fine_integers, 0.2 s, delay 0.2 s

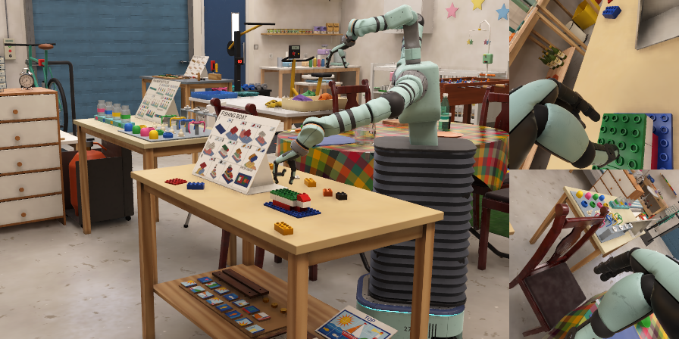R 372 -310 434, 0 0 -100, 91 -42 0, 81, tips 13 -10 103, 18 89 104, 3 90 105. L 473 644 89, 0 0 -100, -100 -1 0, 21, tips 13 -16 105, 13 -62 106, 5 -37 62. Base. Camera 172 2652 563, 19 -96 -21, -98 -20 0
37156,-30993,43437,26499,16856,-21,8060,1264,-1038,10329,1779,8901,10427,341,8964,10527,47342,64422,8949,22371,-22042,50,2088,1264,-1605,10463,1307,-6239,10551,527,-3668,6236,0,0,0

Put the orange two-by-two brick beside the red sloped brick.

37182,-30973,43412,26502,16857,-39,8060,1258,-1031,10331,1785,8895,10429,337,8960,10529,47358,64433,8874,22365,-22039,54,4209,1260,-21,10524,1506,-7959,10614,377,-4712,8878,13,-12,1
